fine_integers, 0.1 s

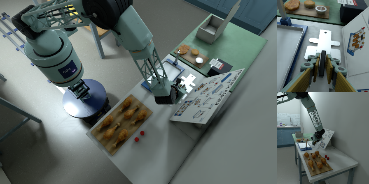R 849 426 33, 0 72 -69, 100 0 0, 17. Base. Camera 982 -157 956, -32 35 -88, 74 67 -1
84935,42633,3340,-17462,-17477,-7407,1731,0,0,0

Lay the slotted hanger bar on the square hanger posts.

84940,42634,3353,-17463,-17477,-7409,16,8,-3,0
